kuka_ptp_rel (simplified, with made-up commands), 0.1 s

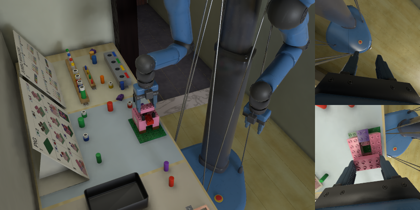R joints -3 -27 137 0 -110 -56, 260 -206 133, 0 0 -100, -86 51 0, 62. L joints -2 -56 141 0 -97 -3, 73 217 108, -19 1 -98, 9 100 -1, 46. Torso joints 720. Base. Camera 1059 440 1056, -60 -44 -67, -59 81 0

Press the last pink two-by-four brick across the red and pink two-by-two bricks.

R: PTP_REL {A1 0.00, A2 -0.16, A3 -0.76, A4 0.00, A5 0.92, A6 0.00}
R: GRIP(52.1)
